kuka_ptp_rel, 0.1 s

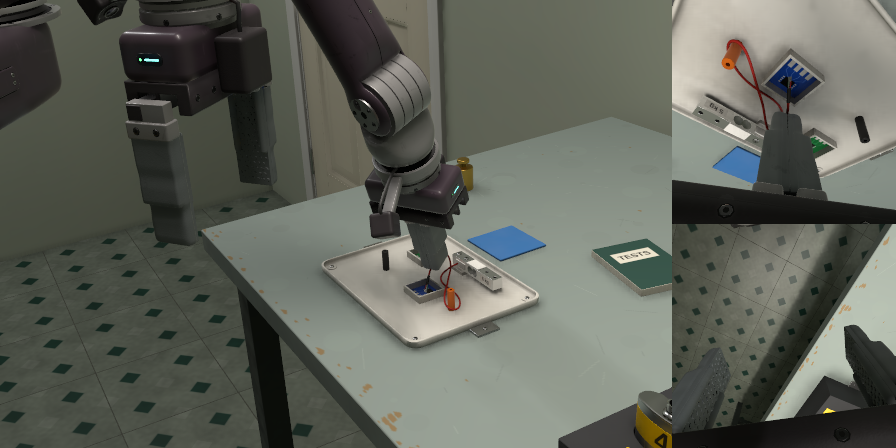R joints -33 24 30 86 0 41 33, 413 36 265, 0 0 -100, 0 100 0, 94. L joints 20 40 75 38 -48 24 106, 433 394 42, 5 34 -94, -99 14 0, 0. Torso joints 813. Camera 739 -406 486, -43 80 -42, 90 43 -9

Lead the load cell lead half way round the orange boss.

L: PTP_REL {A1 0.06, A2 0.77, A3 -0.06, A4 -0.56, A5 -0.26, A6 -0.11, A7 0.23}
